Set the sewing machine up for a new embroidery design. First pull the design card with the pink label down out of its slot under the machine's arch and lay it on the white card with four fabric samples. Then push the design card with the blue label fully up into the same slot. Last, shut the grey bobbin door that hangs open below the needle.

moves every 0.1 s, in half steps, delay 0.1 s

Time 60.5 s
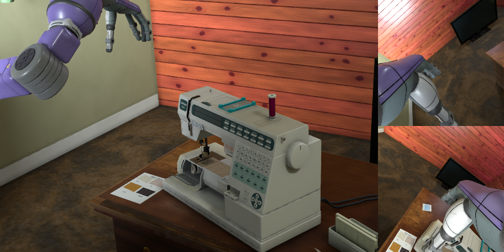C523 R449613643500600500563500578096t515488623i521606624m504606625r487607622e410606567 L370587709500600500437500422096t515512623i521394624m504394625r487393622e296570726

hold
Rm500498500
Ri498500500m500481499r500489501
Ri496500500m500456485r500458494
Ri495500500m502445462r502437467
Rm502460456r503450448
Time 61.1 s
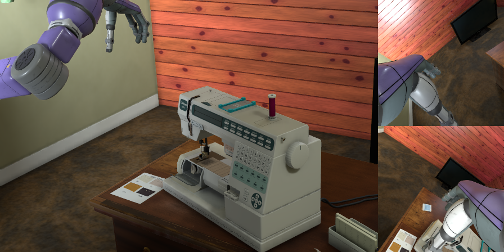C523 R449613643500600500563500578085t515488623i518605624m504572617r487576620e410605567 L370587709500600500437500422096t515512623i521394624m504394625r487393622e296570726

Ri498500500r502479458
Rr501496480
Rm500499494r500499493
Ri500499500m500500495r500500494
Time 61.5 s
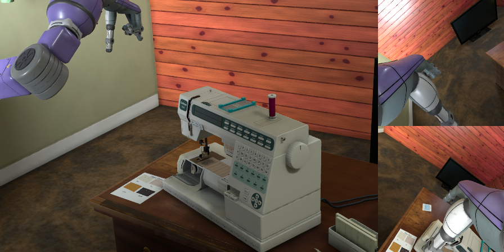C523 R449613643500600500563500578071t515488623i515605624m506543579r490540571e410606567 L370587709500600500437500422096t515512623i521394624m504394625r487393622e296570726

R503504493498500499500t500506501i500494501r500501496
R507508484494500493500t500511501i500489501
R514516470489500488500t500512501i500486501
R522526452483502481500t500513500i500486500
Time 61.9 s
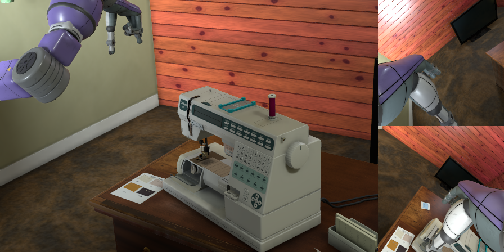C523 R450614641503600497563500578059t515496624i516596625m506544574r490540566e411607567 L370587709500600500437500422096t515512623i521394624m504394625r487393622e296570726

R526534443478502476500t500513500i500487500
R527536438475500473500t500513500i500487500
R528536436475502473500t500513500i500488500e515602531
R528538434475502473500t500511500i500488500e496578511
